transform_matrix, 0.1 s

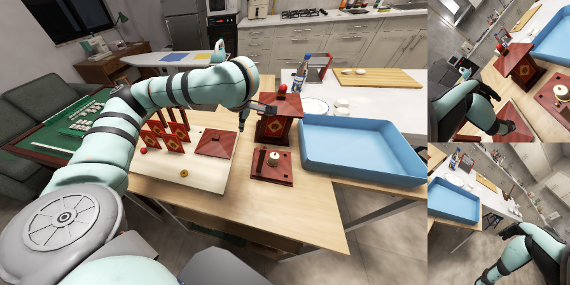R 379 -322 359, 0 0 -100, 92 -40 0, 81, tips 13 -10 103, 18 89 104, 3 90 105. L 496 182 231, 1 3 -100, -97 -26 -2, 29, tips 13 -10 104, 13 -68 105, 5 -37 61. Base. Head 33 38. Camera 165 46 528, 53 43 -73, 53 -84 -11
right matrix: 0.400 0.916 -0.003 0.379 0.916 -0.400 0.001 -0.322 -0.001 -0.003 -1.000 0.359; gripper: 0.081; thumb: 0.013 -0.010 0.103; index: 0.018 0.089 0.104; middle: 0.003 0.090 0.105
left matrix: 0.261 -0.965 0.011 0.496 -0.965 -0.261 0.026 0.182 -0.022 -0.018 -1.000 0.231; gripper: 0.029; thumb: 0.013 -0.010 0.104; index: 0.013 -0.068 0.105; middle: 0.005 -0.037 0.061
base: 0.000 0.000 0.000
head: 0.573 0.663

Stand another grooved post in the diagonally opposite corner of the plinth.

right matrix: 0.401 0.916 -0.004 0.379 0.916 -0.401 0.000 -0.322 -0.002 -0.003 -1.000 0.359
left matrix: 0.269 -0.963 0.013 0.504 -0.963 -0.269 0.029 0.231 -0.024 -0.021 -0.999 0.236; thumb: 0.013 -0.011 0.104; index: 0.014 -0.068 0.105; middle: 0.005 -0.036 0.063
head: 0.571 0.661
